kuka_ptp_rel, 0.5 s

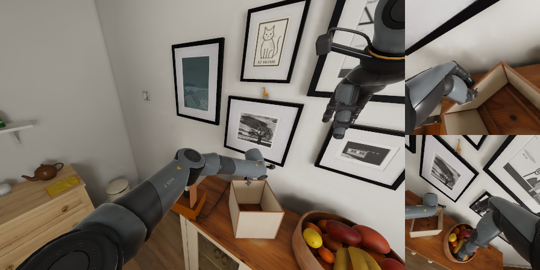R joints 112 51 -59 77 -98 99 -131, 548 -23 630, 0 0 -100, 100 0 0, 96, tips 17 -13 122, 29 106 123, 6 107 125, -18 107 121. L joints 81 35 -95 56 73 -60 76, 754 188 177, -17 -8 -98, -86 -47 18, 0, tips 17 -41 123, 24 -56 123, 6 -54 125, -13 -40 66. Torso joints 880. Camera 125 54 739, 74 53 -41, 59 -81 0

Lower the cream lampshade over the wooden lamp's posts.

R: PTP_REL {A1 0.02, A2 -0.01, A3 0.00, A4 0.14, A5 0.00, A6 0.03, A7 0.13}
L: PTP_REL {A1 5.19, A2 11.00, A3 1.11, A4 11.97, A5 2.37, A6 -4.63, A7 -0.66}
L: SET_thumb({thumb_x 2.0, thumb_y -10.2, thumb_z -7.0})
L: SET_index({index_x -0.3, index_y 5.6, index_z -2.6})
L: SET_middle({middle_x 0.0, middle_y 5.5, middle_z -4.1})
L: SET_ring({ring_x -0.1, ring_y -0.1, ring_z -3.9})
